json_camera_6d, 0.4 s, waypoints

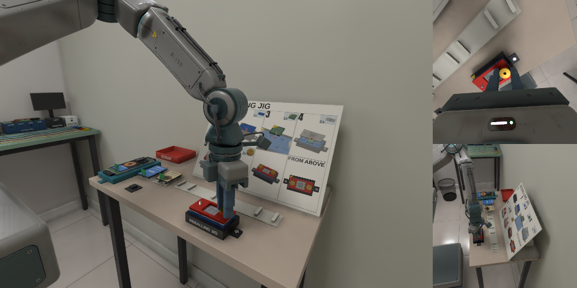R 19 143 459, 0 96 28, 38 25 -89, 23. Base. Camera 1118, 0 -96 -28
{"arm": {"position": [0.019, 0.143, 0.459], "rotation": [0.924, -0.108, 0.368, 0.384, 0.254, -0.888], "gripper": 0.023}, "base": [0.000, 0.000, 0.000]}

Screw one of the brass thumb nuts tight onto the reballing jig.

{"arm": {"position": [0.019, 0.143, 0.458], "rotation": [0.924, -0.102, 0.370, 0.384, 0.247, -0.890], "gripper": 0.038}, "base": [0.000, 0.000, 0.000]}
